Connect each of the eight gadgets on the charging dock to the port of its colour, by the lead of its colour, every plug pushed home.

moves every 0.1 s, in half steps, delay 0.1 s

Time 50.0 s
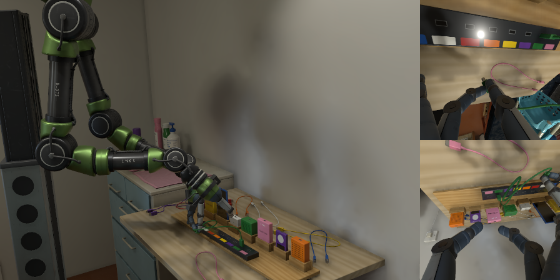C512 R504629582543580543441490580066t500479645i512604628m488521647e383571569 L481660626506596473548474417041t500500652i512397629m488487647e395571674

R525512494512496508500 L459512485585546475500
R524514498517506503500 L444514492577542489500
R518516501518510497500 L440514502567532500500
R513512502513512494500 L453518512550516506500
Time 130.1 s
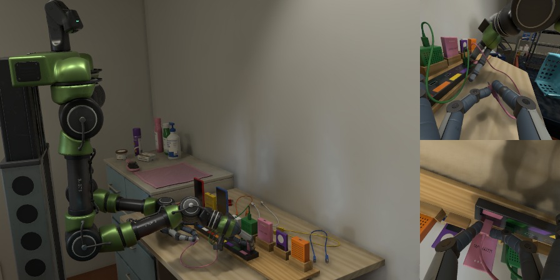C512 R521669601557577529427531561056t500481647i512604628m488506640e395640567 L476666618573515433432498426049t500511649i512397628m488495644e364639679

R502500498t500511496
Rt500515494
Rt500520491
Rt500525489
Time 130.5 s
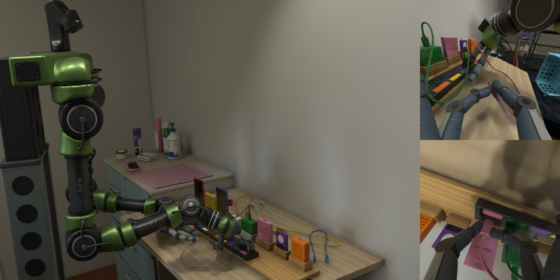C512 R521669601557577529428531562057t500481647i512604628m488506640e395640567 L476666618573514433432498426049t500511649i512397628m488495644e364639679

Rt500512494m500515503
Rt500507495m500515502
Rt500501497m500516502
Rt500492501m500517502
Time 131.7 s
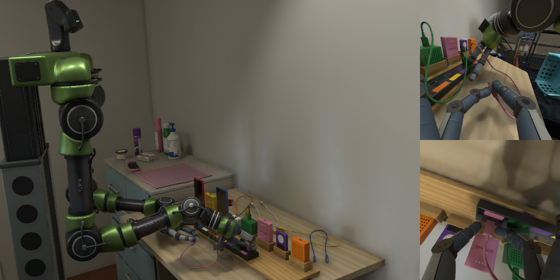C512 R521669600557577529428531562064t500477647i512604628m488511644e395640567 L476666617573515433432498426049t500511649i512397628m488495644e364639679

Rm500499496
Rm500509497
R497496496m500510497
R487480486500500498500m500512498 L494496501
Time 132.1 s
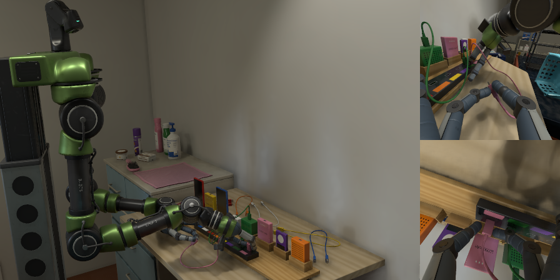C512 R521669600558577528428531562065t500477647i512604628m488514640e395640567 L476666617573515433432498426049t500511649i512397628m488495644e364639679

R475458472497502494500m500512501 L488492502500498502500
R466424447492504489500t500501499m500502505 L475480506498496502500
R463396425487506482500t500502499m500493504 L459464511499494504500
R462376411480508477500t500502499m500491503 L450442517495492505500
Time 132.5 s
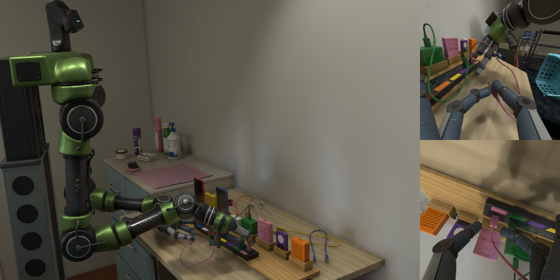C512 R517661594561575526430535562068t500477647i512604628m488523642e391640566 L474664618573515434433497425049t500511649i512397628m488495644e362639679

R461372405473510474500m500496503 L450420519493490507500
R460376410463514476500m500499503 L461392521488486512500
R455386416458516479500 L477366522483484517500
R453410437457518485500 L505352519474484523500
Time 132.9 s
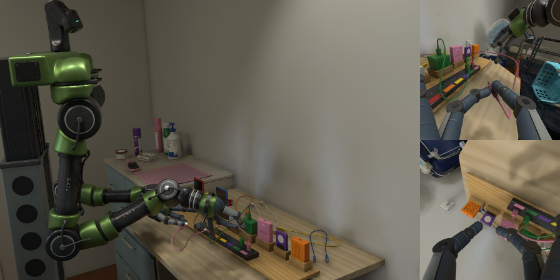C512 R510637576573568506441558557064t500479646i512604628m488517646e380638564 L466647622577517439440488421049t500511649i512397628m488495644e348635681

R452438460458518493500 L535348514468486528500
R458466489465518500500 L570360504461490533500
R463484510474518504500 L596374491458496540500
R468492526487520504500 L618398477457502546500
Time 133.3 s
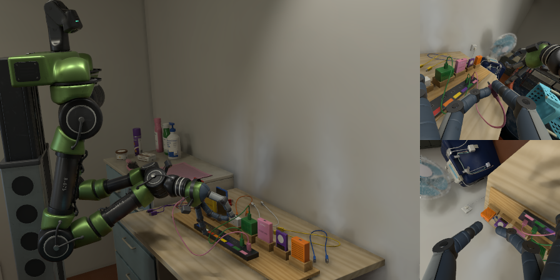C512 R502629572574566484448570549064t500479646i512604628m488516646e378637559 L475623623578520440450461422049t500511649i512397628m488495644e358638679

R469492534498522500500 L628416466458508552500
R474484537509524494500 L634434454459514558500
R476474539519526491500 L632446444460518564500
R483458540532530484500 L626458433464522571500
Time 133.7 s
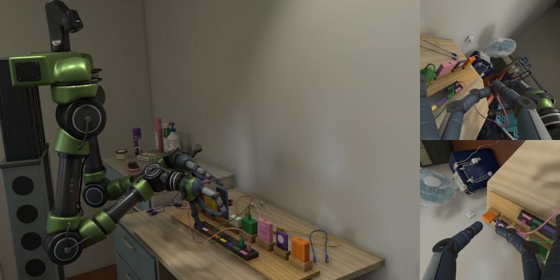C512 R498627577572565476455570555064t500479646i512604628m488516646e383637557 L495611617567527431462433436049t500511649i512397628m488495644e381641677

R486446539543532480500 L618470423465524579500
R495430539554536474500 L601486417468526587500
R503420540564538469500 L583504417469528593500
R516420546567538468500 L556522427476526594500
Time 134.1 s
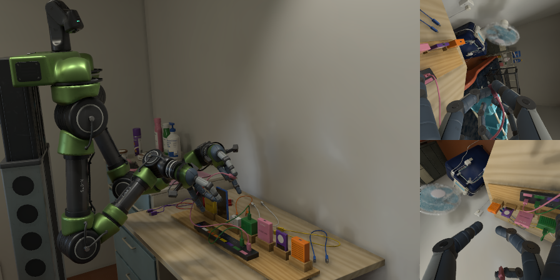C512 R497618583576561478477557579064t500479646i512604628m488516646e393640561 L515607604540537416492410456049t500511649i512397628m488495644e411635672

R529430550568534470500 L533536444479524587500
R538452544553524477500 L512536463485518568500
R542478533534514486500 L501526482491510544500
R531494517517506493500 L497512494
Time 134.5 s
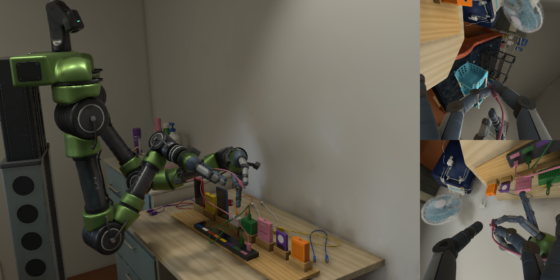C512 R502607591582555485500526596064t500479646i512604628m488516646e408640574 L520612594509538408530411466049t500511649i512397628m488495644e426627668

hold
hold
hold
hold
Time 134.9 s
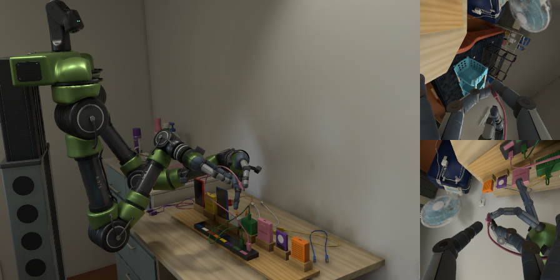C512 R505607593583554486502521598064t500479646i512604628m488516646e412640577 L520613594506538408535413466049t500511649i512397628m488495644e427626668

R514506500496504501500 L498500500500500500500
R528514499492506503500
R538518497490508504500
R538518495492508503500 L498498500
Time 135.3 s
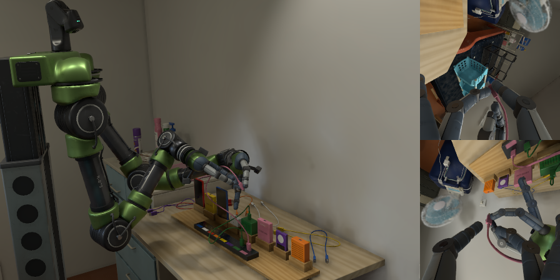C512 R508608592582554483504524597064t500479646i512604628m488516646e413640578 L520613594506538408535413466049t500511649i512397628m488495644e427626668

R533514494
R529512493
hold
R508502499
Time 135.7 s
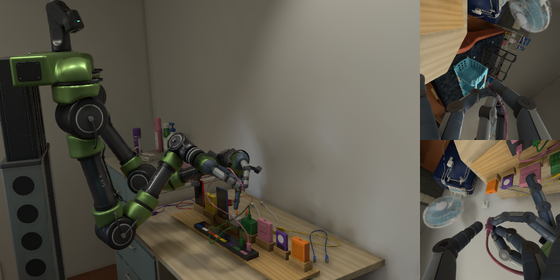C512 R515611591581555479507527596064t500479646i512604628m488516646e417639580 L520613594506538408535413466049t500511649i512397628m488495644e427626667

hold
hold
hold
Rt500509499m500480491
Rm500478489
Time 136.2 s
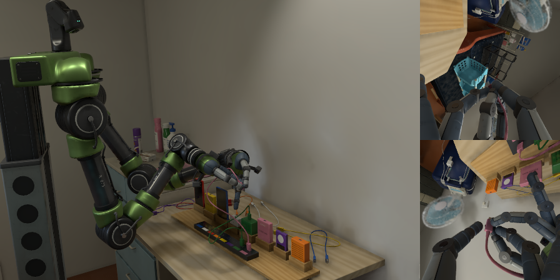C512 R515611591581555479507526596061t500481646i512604628m488513645e417639580 L520613594506538408535413466049t500512649i512397628m488496644e427626667

Rm500479489
R498498498t500507499m500483490 Lm500501500
Rt500511498m500483490 Lm500501499
R498498498500502500500t500515497 Lm500502499
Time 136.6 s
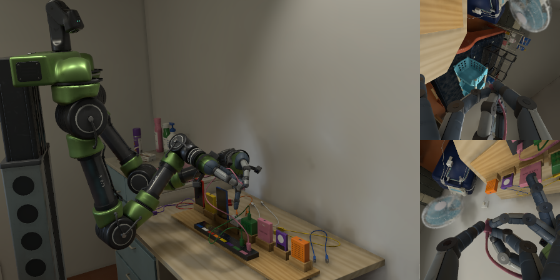C512 R515612591581555479506527596055t500484646i512604628m488508643e417639580 L520613594506538408535413466050t500513649i512397628m488496644e427626667

Rt500517495 Lm500505498
Rt500517494 Lm500508497
Rt500517492m500479488 Lm500510496
Rt500516490 Lm500512495
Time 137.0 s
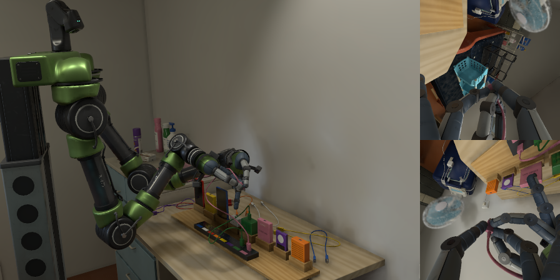C512 R515612591581555479507527596051t500488647i512604628m488510643e417639580 L520613594506538408535413466049t500512649i512397628m488495644e428626667

Rt500514490 Lm500514494
Rt500512490 Lm500516493
Lm500517492
Rt500512493
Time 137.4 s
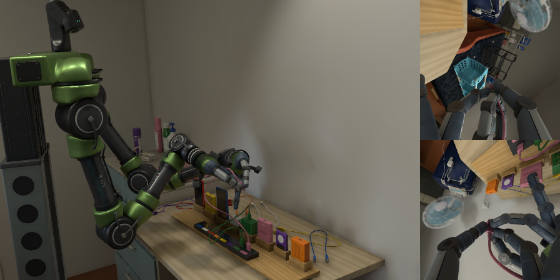C512 R515612591581555479507527596052t500488643i512604628m488510643e417639580 L520613594506538408535413466050t500514650i512397628m488497644e427626667

Lm500517491
Lm500516490
R496496501 Lm500515490
Lm500514490
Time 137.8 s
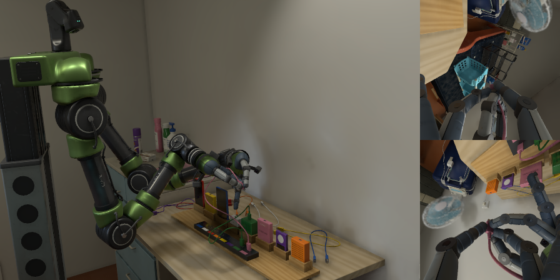C512 R515611591581555479507527596052t500487643i512604628m488509643e417639580 L520613594506538408535413466050t500514650i512397628m488498643e427626667

Lm500513491
hold
hold
Lt500517499m500483504
Lt500515498
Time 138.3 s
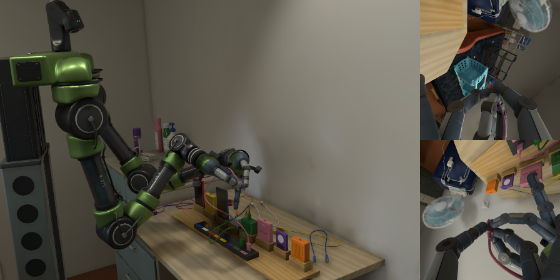C512 R515611591581555479507527596052t500487643i512604628m488509642e417639580 L520613594506538408535413466052t500516649i512397628m488497642e427626667

Lt500517498m500482504
Lt500504499m500484502
Lt500495499m500493501
Lt500492498m500498500
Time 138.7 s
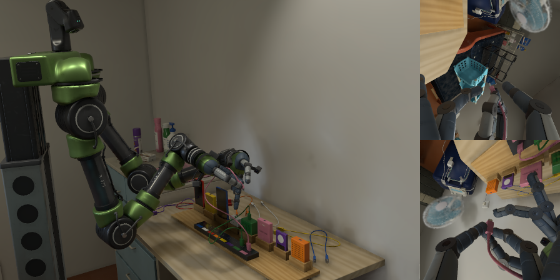C512 R515611591581555479507527596052t500487643i512605627m488509642e417639580 L520613594506538408535413466075t500528648i512397628m488476647e427626667

Lt500493498m500502500
hold
hold
R495494497500498502500 L514484522508496486500
R493492495502498502500 L530470544520492472500
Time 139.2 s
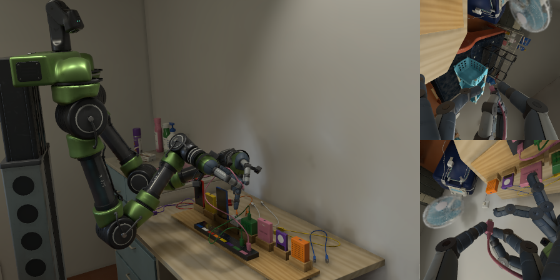C512 R515611591581555479507527596052t500487643i512605627m488509642e417639580 L520613594506538408535413466067t500521646i512397628m488479647e428626668

R495494495505496505500 L554452568538484451500
R498502498507494507500 L569446579554476436500
R502508502508490509500 L579448590569470427500
R505512503508490509500 L579458594577466428500
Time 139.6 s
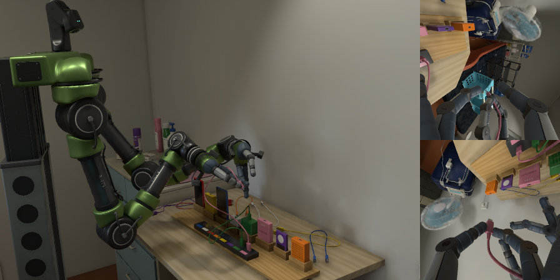C512 R515611591579558483503524597052t500487643i512604628m488509642e418639580 L530606605529553420514416448067t500521646i512397628m488478647e433623670

R507512505506490509500 L576472598584464433500
R507510507506488509500 L573480603587462438500
R508510509506488509500 L564488611592460445500
R506508509506488509500 L556492614593460451500
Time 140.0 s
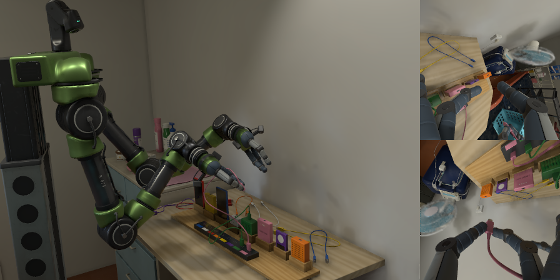C512 R516613592577563490496520598052t500487643i512604628m488508642e418639579 L545602623566564461500448415067t500521646i512397628m488478647e435621669

R505508507503488508500 L543494618596460459500
R503506508503486508500 L531496620599460464500
R505504505503486508500 L517494619604460470500
R505502505503488508500 L504494617607462475500
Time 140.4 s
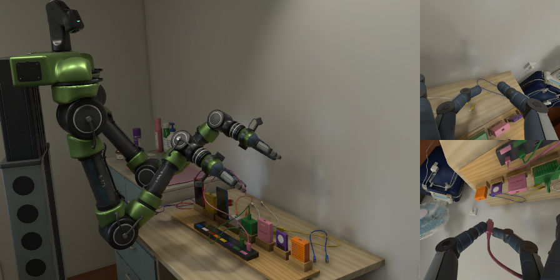C512 R518615593574567497487518598052t500487643i512604628m488508642e419639579 L553601645584553513516500401067t500521646i512397628m488478647e434622667

R503500506502488510500 L489488610610464481500
R503500504502488510500 L479484603611466485500
R502498502502486510500 L469476589614468490500
R502498500499486508500 L463472578615468494500
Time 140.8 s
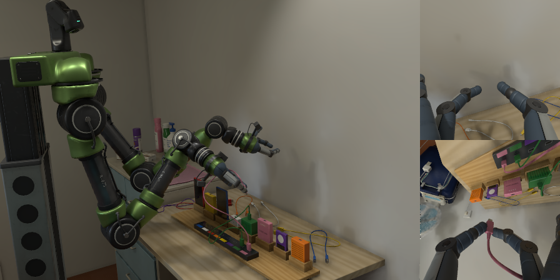C512 R518616594570571504479515597052t500487643i512604628m488508642e421638579 L552598666581519555537556426067t500521646i512397628m488478647e429625665

R502500498499488508500 L457464558615470498500
R502500498500488510500 L457460542616474502500
R503500495500488510500 L457456524619476506500
R503500495498486511500 L461456509619478508500
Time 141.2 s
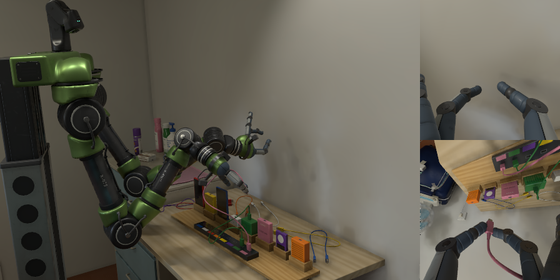C512 R519616594566574508472514595052t500487643i512604628m488508642e423638579 L546592675572480567546585476067t500521646i512397628m488478647e424628664

R503500495498486511500 L468458491619480510500
R505502495496484513500 L475460476618482512500
R507504495496484513500 L485468462618484514500
R509508494496482513500 L494478452618488516500
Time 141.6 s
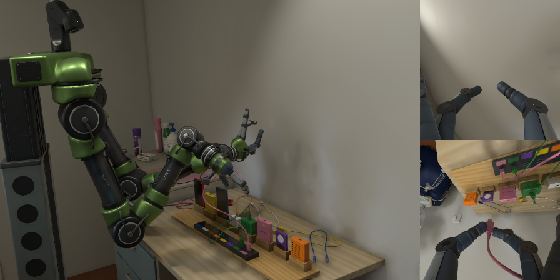C512 R520616593559580513462513592052t500487643i512604628m488508642e426637579 L540582674567439542538578550067t500521646i512397628m488478647e417632666

R511510496496482513500 L506494444619492520500
R512512498496480515500 L518508440618496522500
R517516503496476515500 L532526440616500526500
R519520507495472515500 L540540440615506529500
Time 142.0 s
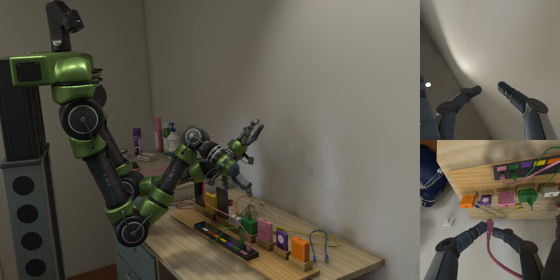C512 R522619592550585517451511586052t500487643i512604628m488508642e430636579 L542581663574433499529530591067t500521646i512397628m488478647e414633669

R525524514494470513500 L547560441613514531500
R528530521494468513500 L545576441608522536500
R532536531496466511500 L539594444600530539500
R535540539496462511500 L527606445593538543500
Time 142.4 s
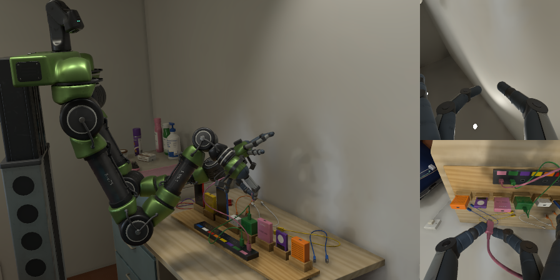C512 R527624595539589523435509576052t500487643i512604628m488508642e434635578 L551592652583464456536474589067t500521646i512397628m488478647e414634673

R535546549497462509500 L508612440581550543500
R534550555497462507500 L487610435570558543500
R528552558498466502500 L464598433558560539500
R524552557500470500500 L453584439545556535500
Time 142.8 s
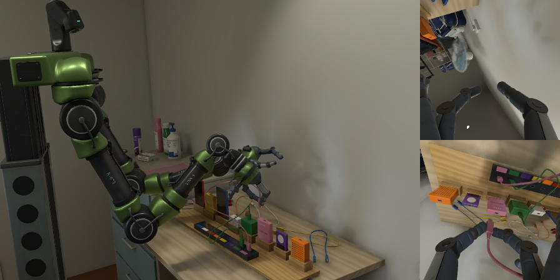C512 R533632604528592528419507559052t500487643i512604628m488508642e437634579 L552613641569512428567450556067t500521646i512397628m488478647e417632675

R514548546500478500500 L453562449531546527500
R508540533500484500500 L461540464518534519500
R503526518 L476520480510520510500
L486506490
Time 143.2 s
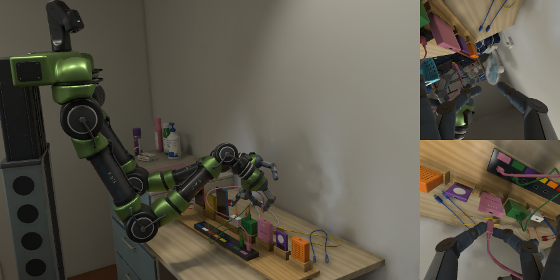C512 R536640611524592531412506548052t500487643i512604628m488508642e436634580 L544624632545535418585454527067t500521646i512397628m488478647e419631676

hold
hold
hold
hold
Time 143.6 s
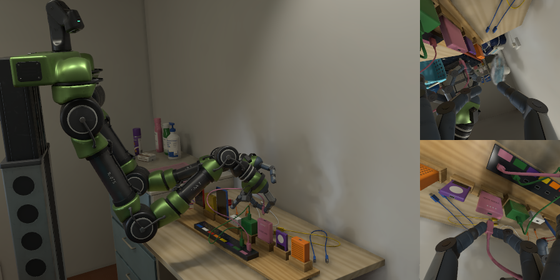C512 R536641612524592532412506547052t500487643i512604628m488508642e436634580 L543625631543536417586455525067t500521646i512397628m488478647e420631676

hold
R501508506495500493500
R504518510492500487500
R502524510 L498498500
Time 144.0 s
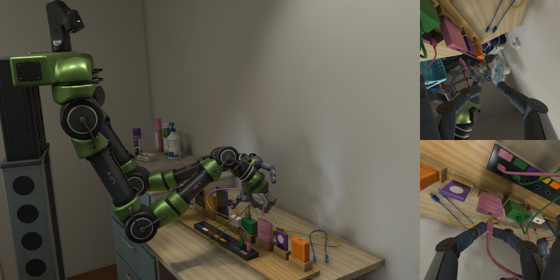C512 R536642612525592530412509547052t500487643i512604628m488508642e434635580 L543625631543536417586455525067t500521646i512397628m488478647e420631676

R499524506495502493500
R498520500
R498514500500500498500
R500508500500492500500
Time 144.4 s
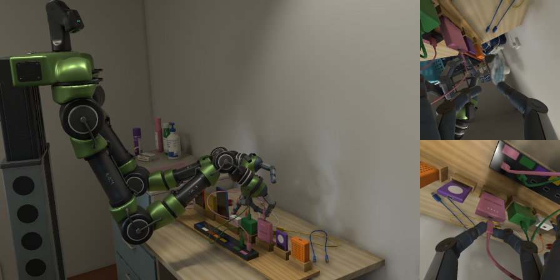C512 R537646613529592527413514547052t500487643i512604628m488508642e432636580 L543625632543536417586455525067t500521646i512397628m488478647e420631676

R500506500500488500500
R498506500500502500500
R496508501502518500500
R496508501500516500500
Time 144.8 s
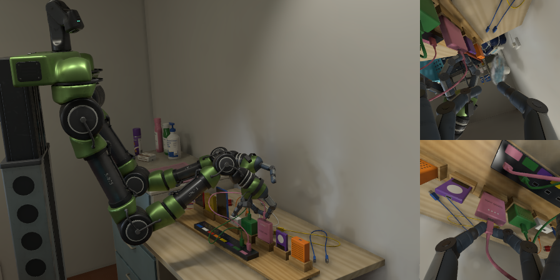C512 R537647613529591528412514545052t500487643i512604628m488508641e432636580 L543625631543536417586455525067t500521646i512397628m488478647e420631676

R498510500500502500500
R498508500500494500500
R498508498500494500500
Rt500502503
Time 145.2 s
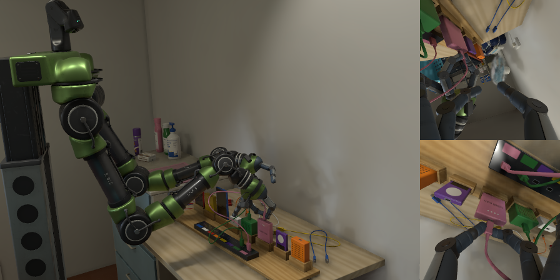C512 R537647613530591528414514548052t500486643i512604628m488507641e431636580 L543625632543536417586455525067t500521646i512397628m488478647e420631676

Rt500503505
R498506500t500508504
Rt500514501
Rt500520495
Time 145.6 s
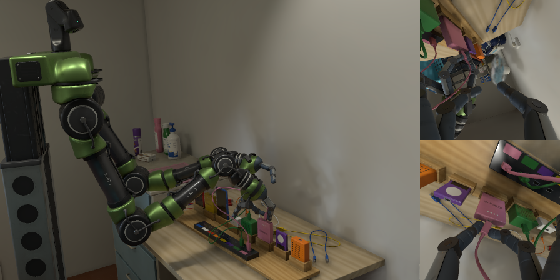C512 R537648613530591528413514547055t500481650i512604628m488503640e431636579 L543625632543536417586455525067t500521646i512397628m488478647e420631676

Rt500523489
hold
R498502500
R496494501
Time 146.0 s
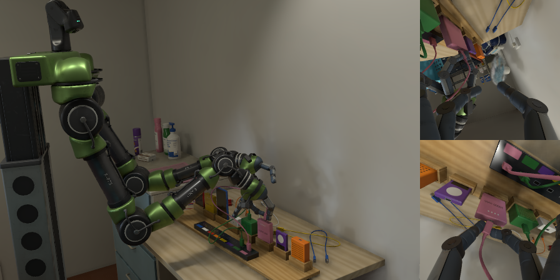C512 R537648613530591528413514547053t500485649i512604628m488506641e431636579 L543625631543536417586455525067t500521646i512397628m488478647e420631676

R496488501
R496484501
R498482500
R498480500500500500500
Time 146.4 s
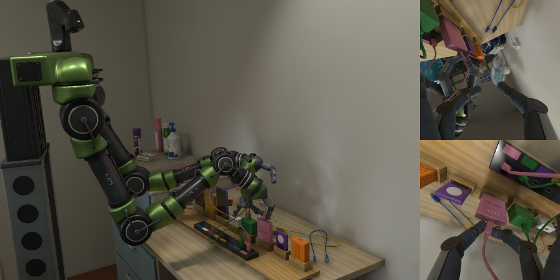C512 R537646613530591528413514547053t500486648i512604628m488507641e432636580 L544625631543536417586455525067t500521646i512397628m488478647e420631676

R498484500
hold
hold
hold
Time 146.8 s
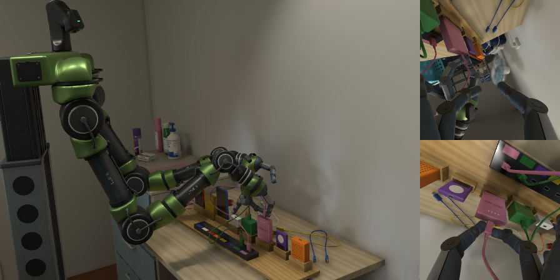C512 R537645613530591528413514547052t500486648i512604628m488507641e432635580 L544625631543536417586455525067t500521646i512397628m488478647e420631676

hold
hold
R494506501501510480500
R492514501501520461500
R488516502502518463500
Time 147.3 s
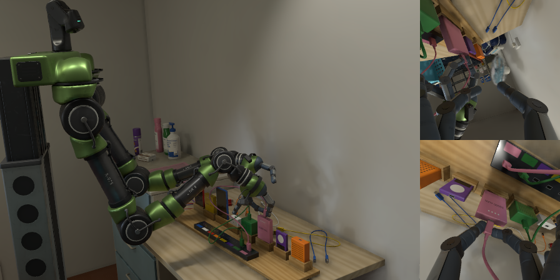C512 R537646613539588526417521552052t500486648i512604628m488507641e427637579 L544625631543536417586455525067t500521646i512397628m488478647e420631676

R492508501
R498506500501496492500
R500508500500490498500
R498508500500502500500
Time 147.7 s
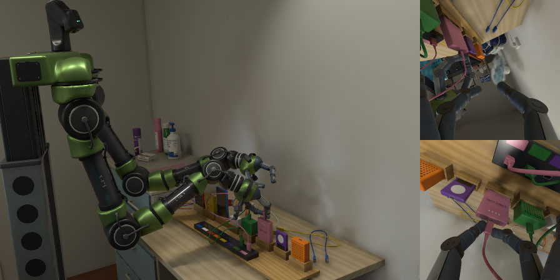C512 R536648613548584526420529553052t500486648i512604628m488507641e422638577 L543625632543536417586455525067t500521646i512397628m488478647e420631676

R496504501500518500500
R496506501500516500500
R498508500500502500500
R500506498500494500500
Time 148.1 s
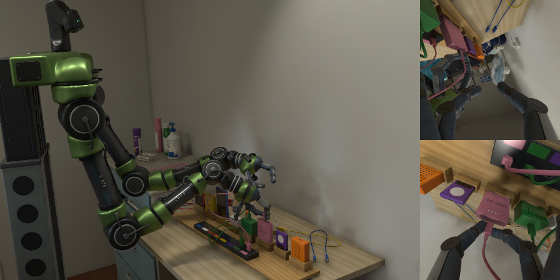C512 R536648613550584523424529558052t500486648i512604628m488507641e422638578 L543625632543536417586455525067t500521646i512397628m488478647e420631676

R500506498
hold
hold
hold
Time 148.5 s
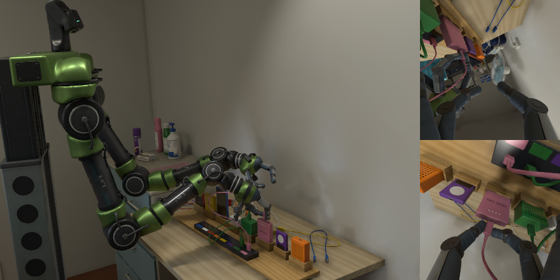C512 R536648613549583525423529556052t500486648i512604628m488507641e422638577 L543625632543536417586455525067t500521646i512397628m488478647e420631676

R500510498500496502500
R500512498500494502500
R498516498498500502500
R496518501498508500500
R496518501498504500500
